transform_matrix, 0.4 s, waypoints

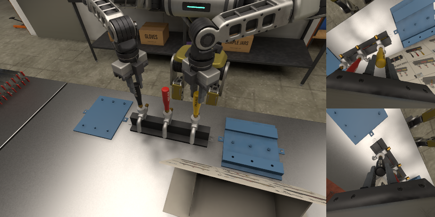R 496 -95 1085, 0 0 -100, -96 28 0, 26. L 470 123 1086, 0 -1 -100, 55 84 0, 26. Base. Camera 896 223 1498, -60 -33 -73, -40 91 -8
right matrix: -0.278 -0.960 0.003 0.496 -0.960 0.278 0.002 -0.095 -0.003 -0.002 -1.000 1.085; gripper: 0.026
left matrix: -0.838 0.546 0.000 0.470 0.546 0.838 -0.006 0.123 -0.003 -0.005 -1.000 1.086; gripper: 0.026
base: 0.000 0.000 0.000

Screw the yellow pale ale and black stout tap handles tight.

right matrix: -0.926 -0.377 0.003 0.495 -0.377 0.926 0.000 -0.096 -0.003 -0.001 -1.000 1.085; gripper: 0.000
left matrix: -0.090 0.996 0.001 0.469 0.996 0.090 -0.003 0.123 -0.003 0.001 -1.000 1.087; gripper: 0.000
